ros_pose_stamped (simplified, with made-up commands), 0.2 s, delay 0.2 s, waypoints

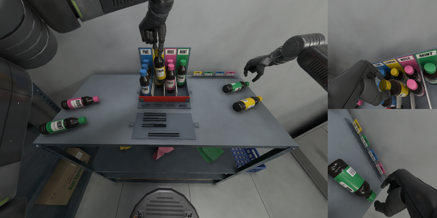R 677 -447 969, 12 -23 -97, 94 34 3, 22, tips 15 22 124, 15 73 126, 7 44 74, -10 40 66, -22 39 60. L 609 40 1122, 0 0 -100, -88 -48 0, 13, tips 16 -26 124, 16 -64 126, 6 -45 63, -10 -43 55, -22 -41 51. Base. Head 2 40. Camera 143 0 1290, 67 2 -74, 3 -100 -1
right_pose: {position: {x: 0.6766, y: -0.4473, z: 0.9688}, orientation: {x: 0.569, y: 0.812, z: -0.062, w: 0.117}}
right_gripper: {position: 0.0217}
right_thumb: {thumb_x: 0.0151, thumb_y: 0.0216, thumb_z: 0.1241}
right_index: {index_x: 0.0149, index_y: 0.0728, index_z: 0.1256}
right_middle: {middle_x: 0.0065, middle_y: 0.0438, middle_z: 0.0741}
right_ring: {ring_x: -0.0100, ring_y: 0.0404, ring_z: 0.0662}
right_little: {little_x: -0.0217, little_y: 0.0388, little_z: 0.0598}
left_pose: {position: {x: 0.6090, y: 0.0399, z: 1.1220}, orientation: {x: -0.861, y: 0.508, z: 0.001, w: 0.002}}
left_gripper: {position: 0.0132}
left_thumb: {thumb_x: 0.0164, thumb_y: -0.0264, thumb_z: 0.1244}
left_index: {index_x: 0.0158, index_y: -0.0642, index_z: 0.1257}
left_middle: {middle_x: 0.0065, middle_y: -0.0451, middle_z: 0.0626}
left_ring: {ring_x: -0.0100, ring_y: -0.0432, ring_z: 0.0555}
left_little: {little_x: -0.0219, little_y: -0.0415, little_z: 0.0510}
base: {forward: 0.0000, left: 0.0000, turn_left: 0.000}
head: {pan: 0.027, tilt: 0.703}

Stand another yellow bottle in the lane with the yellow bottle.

right_pose: {position: {x: 0.6758, y: -0.4463, z: 0.9589}, orientation: {x: 0.568, y: 0.813, z: -0.059, w: 0.116}}
right_gripper: {position: 0.0220}
right_thumb: {thumb_x: 0.0151, thumb_y: 0.0206, thumb_z: 0.1241}
right_index: {index_x: 0.0148, index_y: 0.0730, index_z: 0.1255}
right_middle: {middle_x: 0.0065, middle_y: 0.0439, middle_z: 0.0747}
right_ring: {ring_x: -0.0100, ring_y: 0.0405, ring_z: 0.0662}
right_little: {little_x: -0.0214, little_y: 0.0388, little_z: 0.0598}
left_pose: {position: {x: 0.6091, y: 0.0442, z: 1.1215}, orientation: {x: -0.861, y: 0.508, z: 0.000, w: 0.002}}
left_gripper: {position: 0.0002}
left_thumb: {thumb_x: 0.0181, thumb_y: -0.0435, thumb_z: 0.1199}
left_index: {index_x: 0.0180, index_y: -0.0476, index_z: 0.1205}
left_middle: {middle_x: 0.0065, middle_y: -0.0452, middle_z: 0.0625}
left_ring: {ring_x: -0.0102, ring_y: -0.0435, ring_z: 0.0552}
left_little: {little_x: -0.0213, little_y: -0.0407, little_z: 0.0512}
base: {forward: -0.0004, left: 0.0001, turn_left: 0.000}
